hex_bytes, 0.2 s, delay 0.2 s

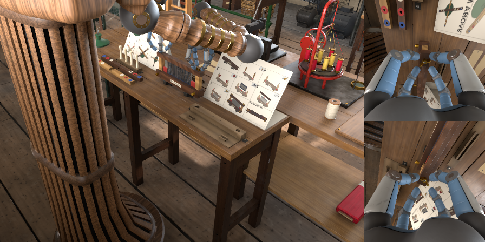R 103 755 1593, 1 100 0, 92 -1 40, 43, tips 0 -32 179, 31 0 179, 0 31 179, -31 0 179. L -112 758 1827, 0 100 0, -5 0 100, 44, tips 0 32 179, 31 0 179, 0 -31 179, -31 0 179. Base. Camera 1821, 1 57 82, 100 -1 0

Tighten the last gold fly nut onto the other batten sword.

77F714687800800800B0D8008008008008008008008008008008008008FA78468B800800800B14800800800800800800800800800800800800800800800
